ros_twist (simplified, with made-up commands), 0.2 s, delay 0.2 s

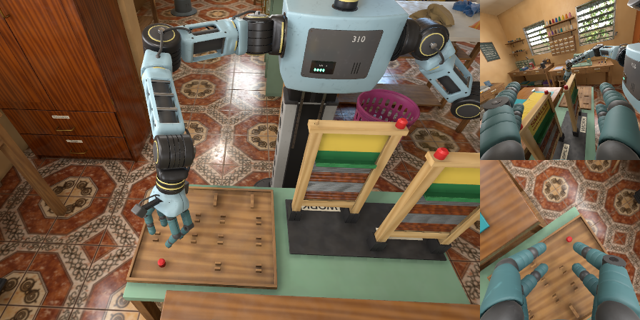R 563 -433 957, 28 -17 -95, -55 -83 -1, 38, tips 18 -27 131, 19 27 131, -19 27 131, -19 -27 131. L 315 322 1295, 35 -93 -7, -92 -33 -22, 112, tips 19 66 131, 19 -66 131, -19 -66 131, -19 66 131. Base. Camera 890 -250 1556, -69 -2 -73, -4 100 1

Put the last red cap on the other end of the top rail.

right_twist: {linear: {x: 0.024, y: -0.065, z: -0.132}, angular: {x: -0.04, y: -0.02, z: -0.03}}
right_gripper: {position: 0.038}
right_thumb: {thumb_x: 0.000, thumb_y: 0.000, thumb_z: 0.000}
right_index: {index_x: 0.000, index_y: 0.000, index_z: 0.000}
right_middle: {middle_x: 0.000, middle_y: 0.000, middle_z: 0.000}
right_ring: {ring_x: 0.000, ring_y: 0.000, ring_z: 0.000}
left_twist: {linear: {x: 0.000, y: 0.000, z: 0.000}, angular: {x: 0.00, y: 0.00, z: 0.00}}
left_gripper: {position: 0.112}
left_thumb: {thumb_x: 0.000, thumb_y: 0.000, thumb_z: 0.000}
left_index: {index_x: 0.000, index_y: 0.000, index_z: 0.000}
left_middle: {middle_x: 0.000, middle_y: 0.000, middle_z: 0.000}
left_ring: {ring_x: 0.000, ring_y: 0.000, ring_z: 0.000}
cmd_vel: {linear: {x: 0.000, y: 0.000}, angular: {z: 0.00}}
